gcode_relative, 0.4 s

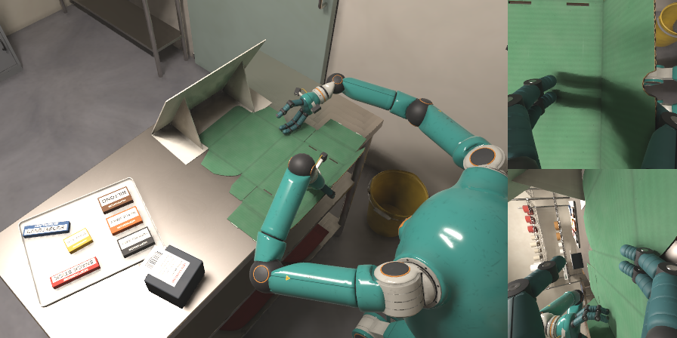R 700 -89 61, 25 93 -28, -8 -27 -96, 69, tips 0 -44 145, 12 43 147, -12 43 146. L 461 21 23, 2 -47 -88, -100 -1 -1, 92, tips 0 56 145, 12 -53 147, -12 -55 146. Base. Camera 63 755 1158, 41 -45 -79, -74 -67 0

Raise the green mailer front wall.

T1 G91 G1 X-13.8 Y0.0 Z19.2 A-1.0 B-9.0 C4.7 S69.6
T2 G91 G1 X0.6 Y-0.2 Z-3.1 A0.0 B0.0 C0.0 S77.8
T2 M100 (thumb) 0.0 -1.1 0.6
T2 M100 (middle) 0.0 1.7 0.4
